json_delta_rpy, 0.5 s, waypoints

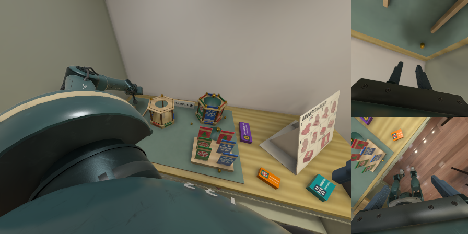R 329 -126 398, 0 0 -100, 0 -100 0, 110. L 383 818 106, 45 56 -70, -77 64 1, 34. Base. Head 48 44. Camera 84 61 594, 48 54 -69, 74 -67 0

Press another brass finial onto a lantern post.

{"right": {"position": {"x": 0.1, "y": 0.1, "z": -0.1}}, "left": {"position": {"x": -17.0, "y": 30.7, "z": -46.7}, "rotation": {"roll": 4.6, "pitch": -4.5, "yaw": 11.0}}, "base": {"forward": 0.1, "left": 0.0, "turn_left": 0.0}}
